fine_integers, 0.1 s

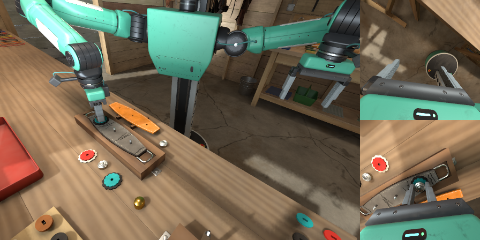R 546 -170 64, 0 -1 -100, -66 -75 0, 27. L 414 474 216, 0 0 -100, 0 -100 0, 110. Base. Camera 938 207 430, -78 -16 -60, -27 96 8
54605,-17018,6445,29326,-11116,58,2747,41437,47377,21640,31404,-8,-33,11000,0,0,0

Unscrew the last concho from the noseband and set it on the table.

54608,-16940,6471,31311,-2864,-57,51,41430,47407,21616,31410,-7,-16,11000,15,12,2
